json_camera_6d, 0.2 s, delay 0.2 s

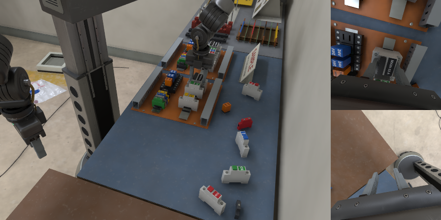R -342 101 699, -1 75 66, -68 -49 55, 42. L 141 -137 1139, -1 75 66, 94 23 -25, 44. Base. Camera 712, 1 -75 -66
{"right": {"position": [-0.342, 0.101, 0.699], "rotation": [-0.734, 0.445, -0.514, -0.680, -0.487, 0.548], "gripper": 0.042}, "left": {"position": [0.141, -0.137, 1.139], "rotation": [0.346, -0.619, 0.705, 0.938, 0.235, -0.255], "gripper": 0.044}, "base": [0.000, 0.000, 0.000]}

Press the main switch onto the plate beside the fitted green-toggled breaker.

{"right": {"position": [-0.342, 0.101, 0.699], "rotation": [-0.734, 0.445, -0.514, -0.680, -0.487, 0.548], "gripper": 0.042}, "left": {"position": [0.141, -0.126, 1.148], "rotation": [0.346, -0.620, 0.704, 0.938, 0.232, -0.257], "gripper": 0.032}, "base": [0.000, 0.000, 0.000]}
